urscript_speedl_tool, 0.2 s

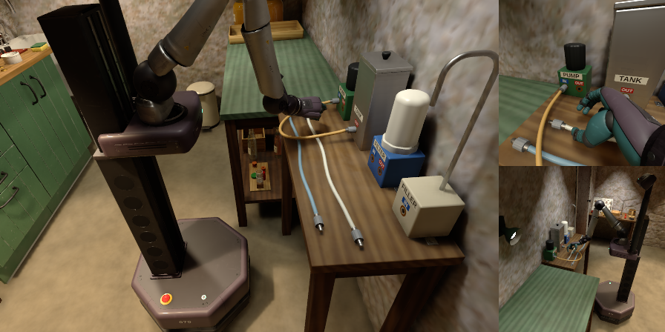R 185 535 973, 13 75 65, 98 -19 3, 35, tips 15 22 124, 24 71 126, 6 72 125, -10 40 66, -22 39 60. Base. Camera 1402, -4 62 78, 100 7 0

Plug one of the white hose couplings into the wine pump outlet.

speedl(in_tool([0.000, 0.004, 0.003, 0.00, 0.00, 0.00]), a=5)
rq_move(162)
set_thumb([0.000, 0.000, 0.000])
set_index([0.000, 0.000, 0.000])
set_middle([0.000, 0.000, 0.000])
set_ring([0.000, 0.000, 0.000])
set_little([0.000, 0.000, 0.000])
set_base([0.000, 0.000, 0.00])
